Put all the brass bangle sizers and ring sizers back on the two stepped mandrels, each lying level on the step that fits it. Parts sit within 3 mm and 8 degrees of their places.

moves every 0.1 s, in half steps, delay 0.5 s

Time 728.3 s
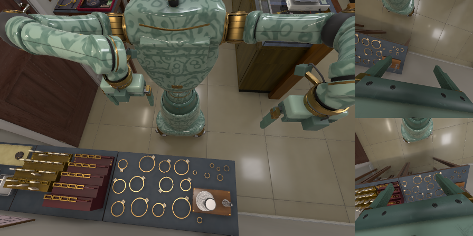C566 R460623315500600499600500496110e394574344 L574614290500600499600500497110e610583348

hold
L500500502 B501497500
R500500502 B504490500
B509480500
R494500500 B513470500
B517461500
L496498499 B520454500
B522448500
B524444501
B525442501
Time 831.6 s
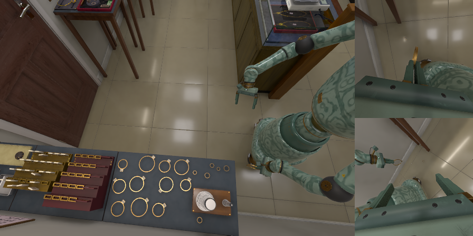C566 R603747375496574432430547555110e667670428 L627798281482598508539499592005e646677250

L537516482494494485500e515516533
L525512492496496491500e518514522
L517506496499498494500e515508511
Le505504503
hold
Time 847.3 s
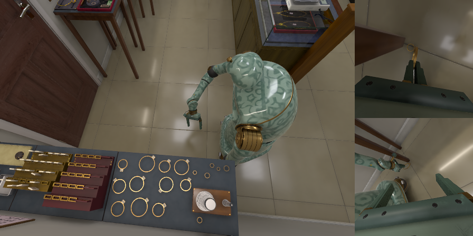C566 R524822366510573433420546538110e560753454 L563896287489599488496511599005e576770288

L499500494498496500500
L499500496498498500500
hold
hold
hold
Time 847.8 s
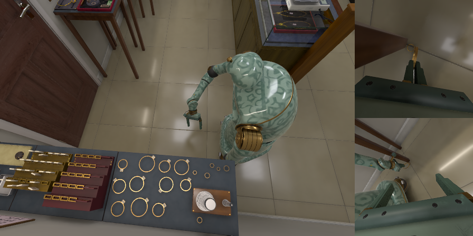C566 R524822366510573433420546538110e560753454 L563896285489598486493513599005e576770290

hold
L500498498
L500496498
hold
L502498500499500502500
L501498498
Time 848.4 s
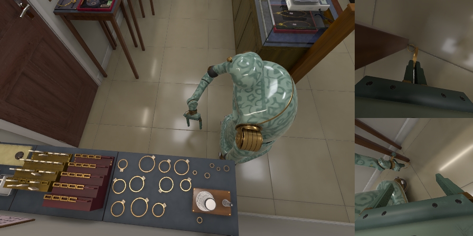C566 R524822366510573433420546538110e560753454 L563896284488598485492514599005e576770290

hold
hold
L500500498
hold
hold
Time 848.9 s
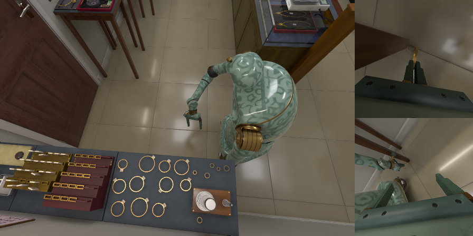C566 R524822366510573433420546538110e560753454 L563896284488598485492515599005e576770289

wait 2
L500498498
hold
L501496498498502500500
L501494498
L501492498498502500500
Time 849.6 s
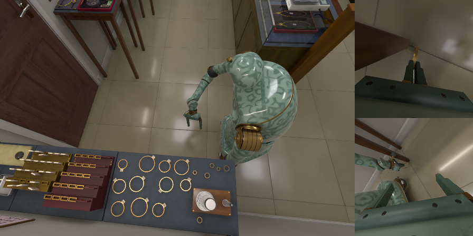C566 R524822366510573433420546538110e560753454 L563896283488598484492515599005e576770289

L502494500498504500500
L502494500
L500494500500504500500
L500492500500504500500
L500492498498504500500
